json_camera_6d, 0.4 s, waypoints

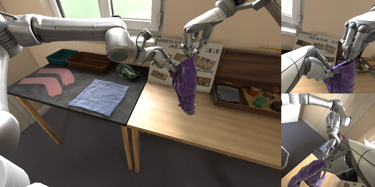R 184 -139 459, -3 79 62, -100 -8 6, 0, tips 17 44 135, 26 54 136, 8 52 136, -11 47 60. L 128 -98 504, 77 60 23, -28 64 -72, 0, tips 17 -45 136, 28 -53 135, 4 -52 136, -11 -46 60. Base. Head 17 41. Camera 548, 0 -75 -66
{"right": {"position": [0.184, -0.139, 0.459], "rotation": [-0.095, 0.612, -0.785, -0.995, -0.079, 0.059], "gripper": 0.000, "thumb": [0.017, 0.044, 0.135], "index": [0.026, 0.054, 0.136], "middle": [0.008, 0.052, 0.136], "ring": [-0.011, 0.047, 0.060]}, "left": {"position": [0.128, -0.098, 0.504], "rotation": [0.580, -0.488, -0.652, -0.277, 0.635, -0.721], "gripper": 0.000, "thumb": [0.017, -0.045, 0.136], "index": [0.028, -0.053, 0.135], "middle": [0.004, -0.052, 0.136], "ring": [-0.011, -0.046, 0.060]}, "base": [0.000, 0.000, 0.000], "head": [0.299, 0.722]}

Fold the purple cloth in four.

{"right": {"position": [0.189, -0.131, 0.460], "rotation": [-0.343, 0.510, -0.789, -0.936, -0.253, 0.243], "gripper": 0.000, "thumb": [0.020, 0.070, 0.124], "index": [0.022, 0.041, 0.130], "middle": [0.005, 0.040, 0.128], "ring": [-0.011, 0.047, 0.060]}, "left": {"position": [0.120, -0.110, 0.494], "rotation": [0.698, -0.405, -0.590, -0.243, 0.641, -0.728], "gripper": 0.000, "thumb": [0.021, -0.072, 0.124], "index": [0.022, -0.040, 0.130], "middle": [0.005, -0.040, 0.129], "ring": [-0.011, -0.046, 0.060]}, "base": [0.000, 0.000, 0.000], "head": [0.298, 0.722]}
